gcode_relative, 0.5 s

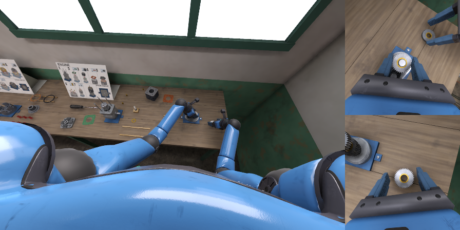R 535 -289 35, 50 23 -84, 42 -91 0, 74. L 574 -132 81, 22 -54 -81, -92 -38 0, 49. Base. Head 5 60. Camera 97 6 860, 50 4 -87, 9 -100 0

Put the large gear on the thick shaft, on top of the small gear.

T2 G91 G1 X-0.9 Y0.0 Z-11.5 A0.0 B0.0 C0.0 S39.1
